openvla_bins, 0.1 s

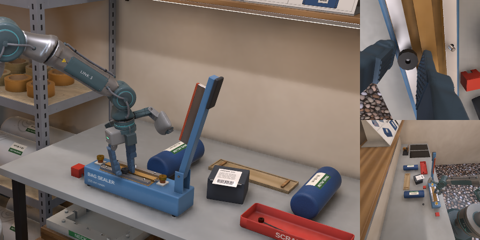R -160 153 1771, 6 92 39, 86 -25 45, 32. Base. Camera 854, 4 -94 -34

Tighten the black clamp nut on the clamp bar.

126 127 129 130 86 113 92 128 128 128
